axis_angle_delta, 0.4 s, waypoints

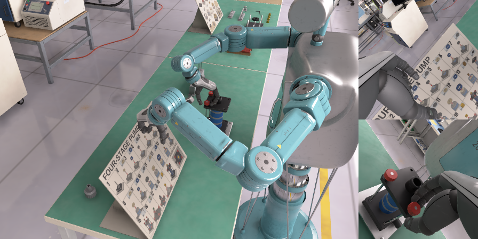R 424 -16 988, -1 0 -100, -94 -33 1, 30, tips 15 24 124, 24 69 125, 6 69 125. L 506 386 1108, -5 -13 -99, -94 34 0, 44, tips 15 -6 124, 15 -87 125, 6 -44 74. Base. Camera 190 1106 1783, 24 -75 -62, -95 -30 0

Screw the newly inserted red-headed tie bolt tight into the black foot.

right position: 0.0 0.0 0.0; rotation: -0.55 -0.83 -0.14 0.4; gripper: 2.1; thumb: 0.0 0.5 0.0; index: 0.0 -0.4 0.0; middle: 0.0 -0.5 0.0
left position: -0.1 0.0 0.1; gripper: 4.4; thumb: 0.0 0.0 0.0; index: 0.0 0.0 0.0; middle: 0.0 0.0 0.0
base: 0.0 0.0 0.0
